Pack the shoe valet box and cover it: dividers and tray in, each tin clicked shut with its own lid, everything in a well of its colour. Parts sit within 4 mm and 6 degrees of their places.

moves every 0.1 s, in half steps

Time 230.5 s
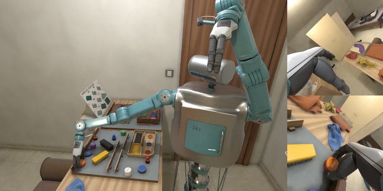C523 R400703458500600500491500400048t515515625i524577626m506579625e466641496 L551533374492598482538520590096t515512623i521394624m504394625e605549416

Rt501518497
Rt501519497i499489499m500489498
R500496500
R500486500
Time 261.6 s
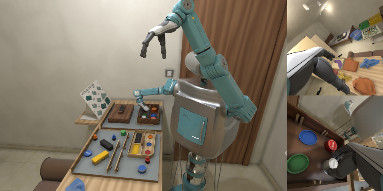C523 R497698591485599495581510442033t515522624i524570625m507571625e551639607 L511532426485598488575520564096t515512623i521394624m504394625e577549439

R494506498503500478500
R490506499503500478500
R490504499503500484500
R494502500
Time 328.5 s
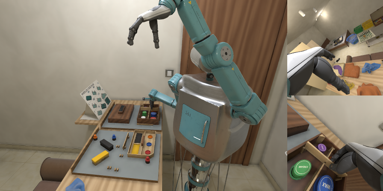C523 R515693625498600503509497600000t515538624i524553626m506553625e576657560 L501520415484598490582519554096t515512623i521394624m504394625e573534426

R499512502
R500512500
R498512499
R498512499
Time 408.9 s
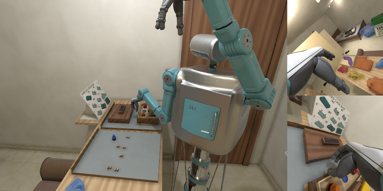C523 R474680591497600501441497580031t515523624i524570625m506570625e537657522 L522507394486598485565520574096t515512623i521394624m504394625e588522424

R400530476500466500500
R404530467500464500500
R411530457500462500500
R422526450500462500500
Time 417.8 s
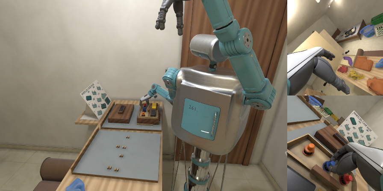C523 R497687615499600498400499509012t515532624i524560626m506558626e560641557 L522507394486598485565520574096t515512623i521394624m504394625e588521425

R500494500t500498500i500502500m500502500
R499488502t500498500i500503500m500503500
R491470501t500495500i500506500m500507500
R476456502t500489500i500511500m500513500
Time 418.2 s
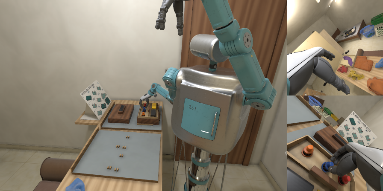C523 R497684615499600498400499509018t515529624i524563625m506561626e560640557 L522507394486598485565520574096t515512623i521394624m504394625e588521425

R444468504t500485500i500515500m500516500e462494519
R411490507t500482500i500517500m500517500
R392502507i500513500m500514500
R389504508503500499500
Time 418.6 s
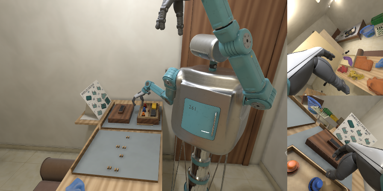C523 R480680616499600498400500509054t515512625i524581626m506581626e548638562 L522507394486598485565520574096t515512623i521394624m504394625e588522424

R391498509
R393490510
R396476508502500501500
R400466508
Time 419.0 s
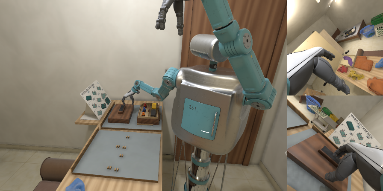C523 R457678618500600499400500509060t515509624i524584625m506585626e530632568 L522507394486598485565520574096t515512623i521394624m504394625e588522424

R417464507502500501500
R437468506
R466482501
R489494501
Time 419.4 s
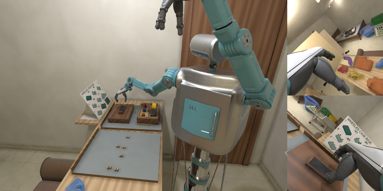C523 R443672619500600500400500509061t515509624i524584625m506585626e518624570 L522507394486598485565520574096t515512623i521394624m504394625e588522424

hold
hold
L500502500e503500503
R500510500e502510501 L498512499e500512500
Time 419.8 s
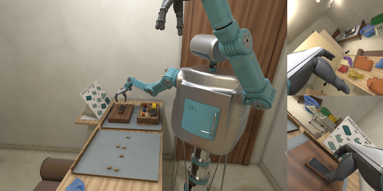C523 R443672619500600500400500509061t515509624i524584625m506585626e518624570 L522507394486598485565520574096t515512623i521394624m504394625e588522424

R500528500e503524503 L498528499e492532493
R500542500e505534504 L499544497e477558480
R500548500e505540504 L499550497e475566474
R500544500e503538503 L501546498e486554485
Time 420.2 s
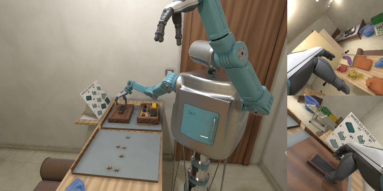C523 R443681619500600500400500509061t515509624i524584625m506585626e519631571 L521516394486598485565520574096t515512623i521394624m504394625e584532421

R500532500e503530503 L504532501e500532500
R500514500e503514503 L505514504e503514503
L503502503
hold
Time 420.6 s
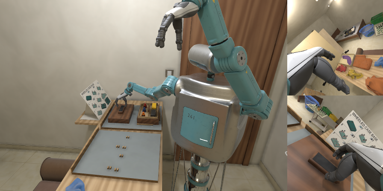C523 R443684619500600500400500509061t515509624i524584625m506585626e520634572 L522519394486598485565520574096t515512623i521394624m504394625e584537420

hold
hold
R500526500t501503500i500498500m500497500
R503548499t501506500i500495500m500495500
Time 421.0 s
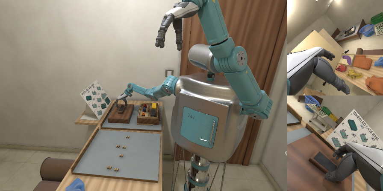C523 R443687619500600500400500509059t515510624i524583625m506583626e519635571 L522519394486598485565520574096t515512623i521394624m504394625e584537420

R503550499m500495500
R500536500t500505500i500495500m500495500
R500518500t500504500i500495500m500494500
R500506500t500504500i500495500m500494500
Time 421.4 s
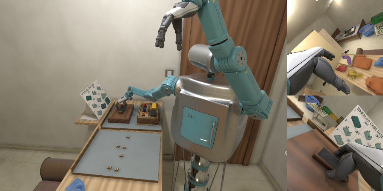C523 R444694619500600500400500509046t515516624i524577626m506577626e517636570 L522519394486598485565520574096t515512623i521394624m504394625e584537420

R500502500t500504500i500495500m500494500
Rt500504500i500498500m500500499
Rt500505500i499497500m500497499
Rt501515498i499493499m500493498
Rt502524494i499488497m500487496
Rt502526493i499487497m500487496
Rt502527493i499486497m499485496
hold
R500498500
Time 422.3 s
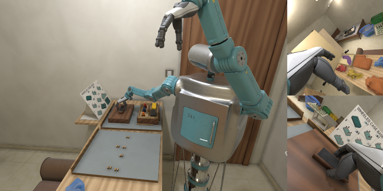C523 R443694619500600500400500509040t515518624i524574625m506574625e517636570 L522519394486598485565520574096t515512623i521394624m504394625e584537420

R500490500m500486496
R500478500
R498460499
R503450499
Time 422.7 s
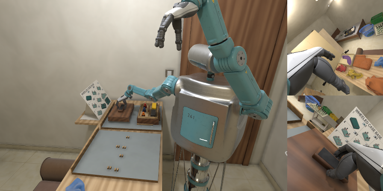C523 R444690619500600500400500509040t515518624i524573625m507574626e519636570 L522519394486598485565520574096t515512623i521394624m504394625e584537420

R515442499
R532442498
R550436496
R561430494
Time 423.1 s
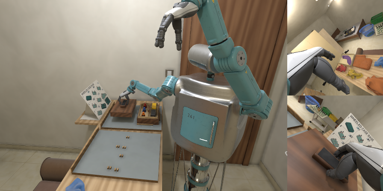C523 R450678619500600500400500509040t516518624i524573625m507574626e527636573 L522519394487598485565520574096t515512623i521394624m504394625e584537420

R570434493
R579444491
R587462492 L500500500
R596478493
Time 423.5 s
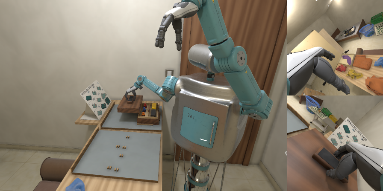C523 R469667617500600500400500509040t515518624i524573625m507574626e543638573 L522519394487598485565520574096t515512623i521394624m504394625e584537420

R598488492
R598494492
R598498492
R598502492
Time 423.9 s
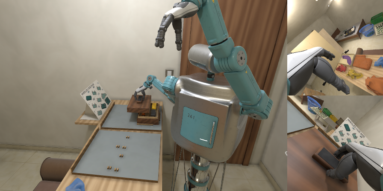C523 R490666615500600500400500509040t516518624i524573625m507574626e559641568 L522519394486598485565520574096t515512623i521394624m504394625e584537420

R596508491
R590518491499500497500
R568530494
R542538495
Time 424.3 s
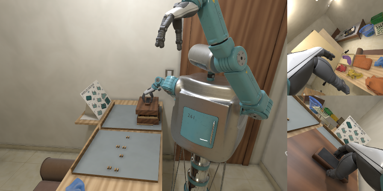C523 R507671614500600500400500509040t515518624i524573625m507574626e571643561 L522519394486598485565520574096t515512623i521394624m504394625e584537420

R520528498
hold
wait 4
R501496498
hold
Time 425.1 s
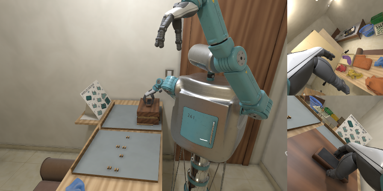C523 R508674613501600500400501509040t515518624i524573625m507574626e572644559 L522519394486598485565520574096t515512623i521394624m504394625e584537420

hold
R500496500
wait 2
R498498499502500501500
R498500499504500501500t503528493
R499504497
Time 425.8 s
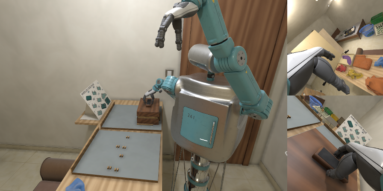C523 R508674613500600501400500509040t516518624i524573625m507574626e573644559 L522519394486598485565520574096t515512623i521394624m504394625e584537420

R501508498502500501500e494510492
R500508500
R500508500
R500508500
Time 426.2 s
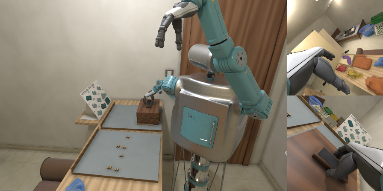C523 R508677613500600502400500509040t516518625i524573625m507573626e572646558 L522519394486598485565520574096t515512623i521394624m504394625e584537420

R501508498
R501508498
R500508500
R500504500
